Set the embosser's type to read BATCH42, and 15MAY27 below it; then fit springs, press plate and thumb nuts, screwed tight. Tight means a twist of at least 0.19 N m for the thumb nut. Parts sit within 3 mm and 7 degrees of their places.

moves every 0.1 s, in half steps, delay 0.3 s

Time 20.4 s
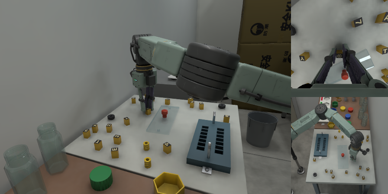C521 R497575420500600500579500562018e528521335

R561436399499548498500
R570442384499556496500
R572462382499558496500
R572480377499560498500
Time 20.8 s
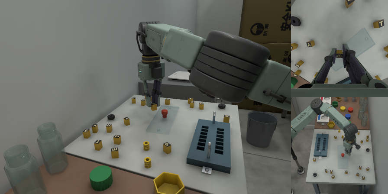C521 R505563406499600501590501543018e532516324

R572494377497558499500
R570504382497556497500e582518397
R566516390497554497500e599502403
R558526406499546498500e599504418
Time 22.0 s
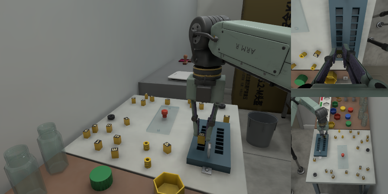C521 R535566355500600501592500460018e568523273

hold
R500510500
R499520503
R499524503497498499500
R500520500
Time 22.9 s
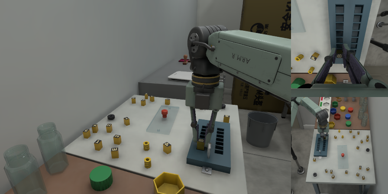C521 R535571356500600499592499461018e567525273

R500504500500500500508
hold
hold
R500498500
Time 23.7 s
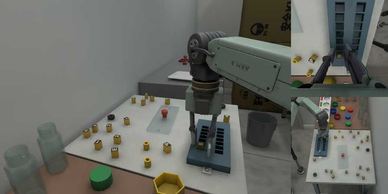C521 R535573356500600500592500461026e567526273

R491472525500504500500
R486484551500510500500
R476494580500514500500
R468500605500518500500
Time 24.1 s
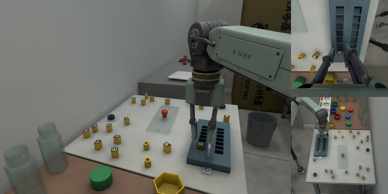C521 R535567356500600500592500461026e567523274

R465502617500522500500
R463500620501522502500
R465500619501522502500
R466500621503522501500
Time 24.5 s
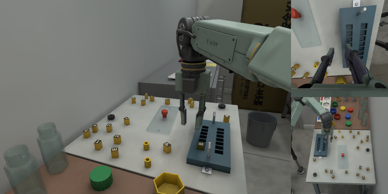C521 R530565373501600499588499452032e553519287

R464502622503522501500
R462502621503522501500
R463500620501522502500
R463500620501522502500
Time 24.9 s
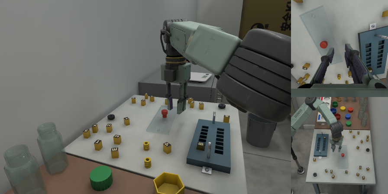C521 R523565399501600499578499438032e537516311

R464502622503522501500
R463506618503520501500
R466510610503520501500
R472516597501518504500
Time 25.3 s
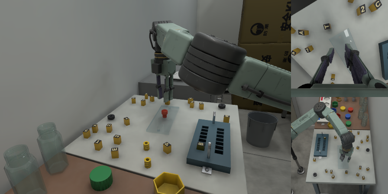C521 R515565426501600499567499425032e529517338

R481518561501512504500
R488518530
R491514510
R497510503
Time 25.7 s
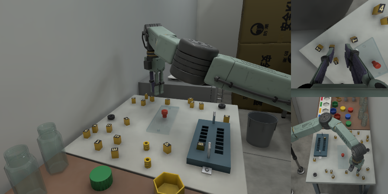C521 R508567450501600499555499416032e528521363

R500506500
hold
hold
hold
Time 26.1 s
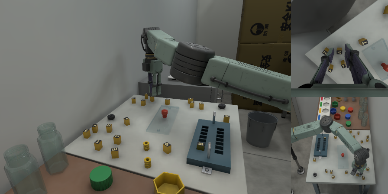C521 R507570454500600500553500415032e529523367

hold
R500510500500502500500
R500522500
R500524500
R499518498500500500483
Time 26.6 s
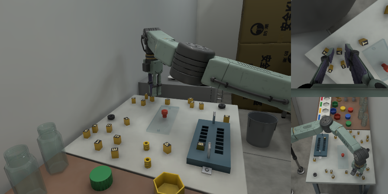C521 R507570454500600500553500415032e529523367

hold
R500502500
hold
hold
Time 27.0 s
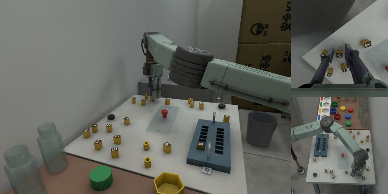C521 R507575454500600500552500415032e528525367

hold
R499498498
R501488491500498500500
R506474478500496500500
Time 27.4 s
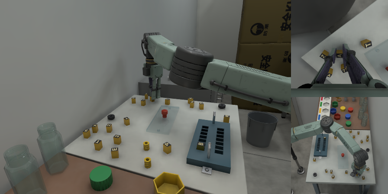C521 R507575454500600500552500415018e528525366

R518458448500490500500
R529450415499484498500
R535450392499480498500
R538458379499478498500
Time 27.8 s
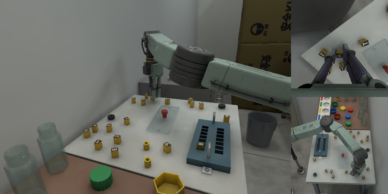C521 R507573452500600500553500415018e528523364

R540476379499476498500
R542492378499476498500e531482376
R542498378499478496500
R540500377499478496500
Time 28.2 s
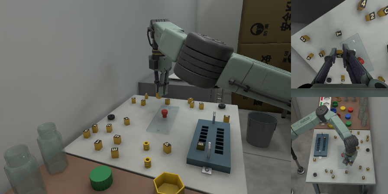C521 R514562429499600501565501424018e529516341

R540500377499476498500
R542500378499476498500
R543502374497476497500
R540504377497476497500
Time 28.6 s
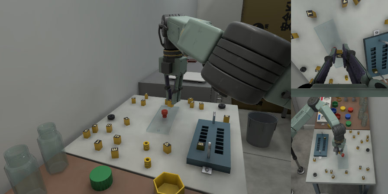C521 R523561402499600501577501436018e537514313

R537510387499478498500
R534514405499482498500
R522516435499488498500
R510516466499494498500
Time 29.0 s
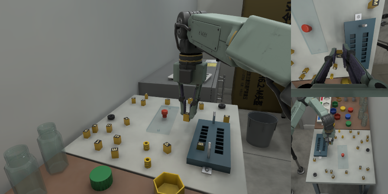C521 R531561375499600501587501452018e552517288

R504514488
R501510497
hold
hold
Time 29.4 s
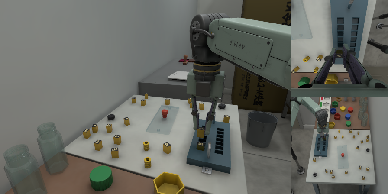C521 R536565361500600501592500460018e564522276

hold
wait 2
R500510500
R502520499498498501500e502500499
R500524500e503500497
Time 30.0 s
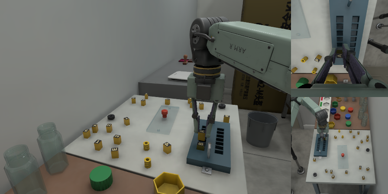C521 R536566360500600501592500460018e564523276

R500520500
R500518500
R500516500
R500510500
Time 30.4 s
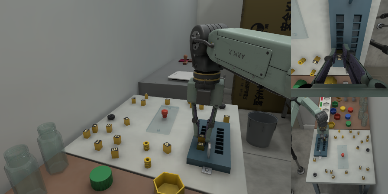C521 R536570360500600500592500461018e564523275

R500506500500500500510
R500502500500500500508
hold
hold
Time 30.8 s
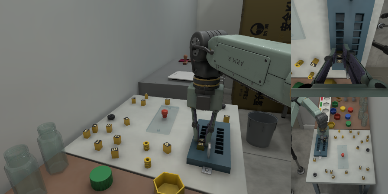C521 R537573360500600500592500461018e564524275

R500498500
R500490500
R500480500
R500470500
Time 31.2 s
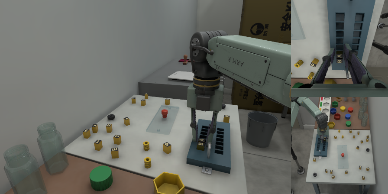C521 R537573360500600500592500461026e564525275

R498464507500500500506
R495474530500502500500
R489484558500504500500
R483494593500508500500
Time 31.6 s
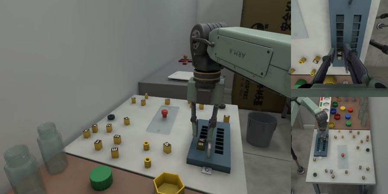C521 R537568360500600500592500461026e564523275

R478500618500508500500
R477502634500508500500
R475500639500510500500e410502626
R475500639503510501500e420516628
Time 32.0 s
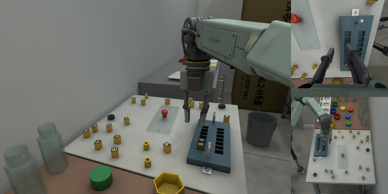C521 R534565376500600500590500457032e555517286

R475502639503510501500e438508632
R474502637501510502500
R475504639501510502500
R476510625503508501500
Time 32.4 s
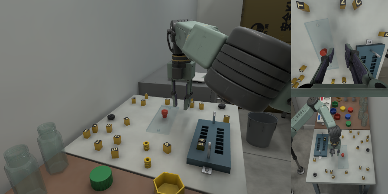C521 R529565406501600499587499451032e536516314

R481514609503508501500
R486518572
R491518538503504503500
R494514513
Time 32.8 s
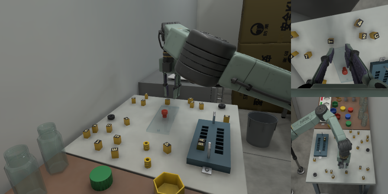C521 R524566435501600499584499445032e529516343

R499510503
R500506500
hold
hold
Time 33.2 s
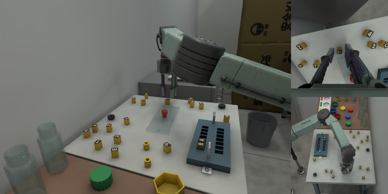C521 R523570443500600500582500443032e528518353

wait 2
R500512500
R500522500
R500524500
R500518500500498500482
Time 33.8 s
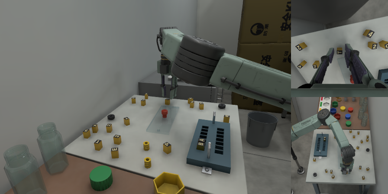C521 R523570443500600500582500443032e528519353

R500510500
hold
hold
hold
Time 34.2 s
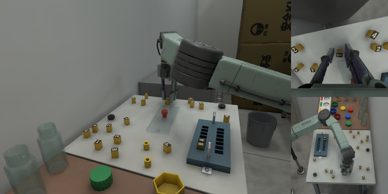C521 R523575443500600500583500443031e527521353

hold
R500498500500500500495
R502488499
R502476493
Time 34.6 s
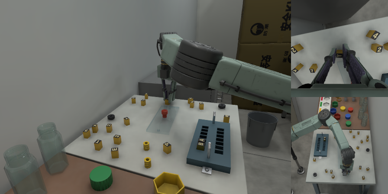C521 R523575443500600500583500444018e527521353

R506462472
R513456445499496498500
R519460413499492498500
R524470385499492498500
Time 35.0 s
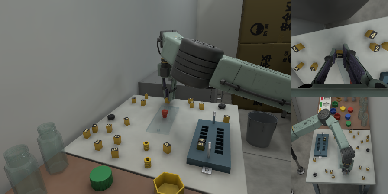C521 R523572442500600500583500444018e528519352

R527484373499492498500
R529494366497490499500
R528500369497490499500
R528502369497490499500
